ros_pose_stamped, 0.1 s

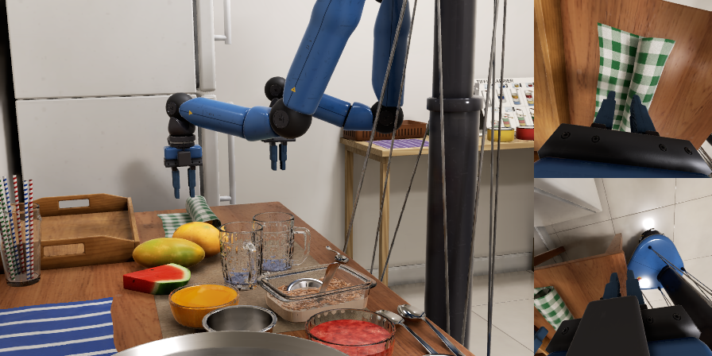R 388 -159 871, 0 1 -100, -83 -56 -1, 16. L 544 137 841, 0 0 -100, -83 -56 0, 28. Base. Camera -227 1547 1176, 35 -92 -18, -94 -35 -2
right_pose: {position: {x: 0.3877, y: -0.1590, z: 0.8711}, orientation: {x: -0.882, y: 0.471, z: 0.001, w: 0.004}}
right_gripper: {position: 0.0157}
left_pose: {position: {x: 0.5437, y: 0.1366, z: 0.8415}, orientation: {x: -0.884, y: 0.468, z: 0.001, w: 0.001}}
left_gripper: {position: 0.0283}
base: {forward: 0.0000, left: 0.0000, turn_left: 0.000}

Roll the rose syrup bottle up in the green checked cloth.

right_pose: {position: {x: 0.3868, y: -0.1593, z: 0.8714}, orientation: {x: -0.882, y: 0.471, z: 0.001, w: 0.005}}
left_pose: {position: {x: 0.5183, y: 0.1198, z: 0.8432}, orientation: {x: -0.883, y: 0.469, z: 0.002, w: 0.001}}
